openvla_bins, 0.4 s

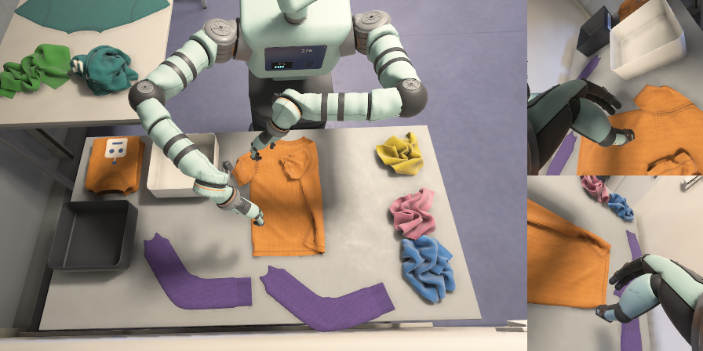R -42 116 924, -4 38 92, 89 43 -14, 37, tips 13 15 104, 17 64 106, 3 64 105. L 4 -76 997, 13 34 93, 84 -53 7, 36, tips 13 -15 105, 18 -64 105, 3 -64 105. Base. Camera 1797, -3 -42 -91

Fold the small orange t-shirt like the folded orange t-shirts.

132 154 138 125 129 118 117 128 128 128 128 128 128 128 128 128 92 135 149 124 131 154 115 128 128 128 128 128 128 128 128 128 128 128 128
